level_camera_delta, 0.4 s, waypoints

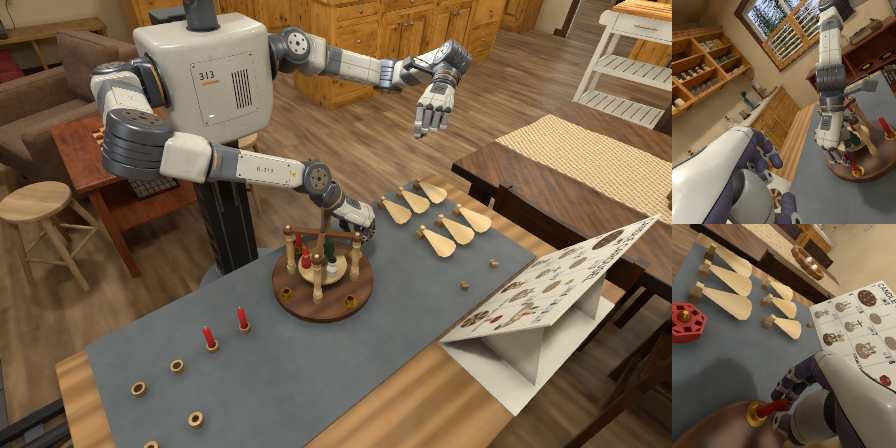R 62 653 658, 4 100 -7, 99 -3 13, 6, tips 14 35 125, 24 58 126, 6 55 125, -10 43 56, -22 42 51. L 206 456 796, -17 91 -37, 37 41 83, 18, tips 17 -24 107, 17 -70 108, 7 -44 74, -10 -40 66, -21 -39 59. Base. Camera 746, 1 68 74, 100 -2 0

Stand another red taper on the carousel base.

R500500500500500500522t501490500i499511500m500513500r500499503l500498502 L500500500500500500501t500500500i499500499m500500499r500500500l500500500
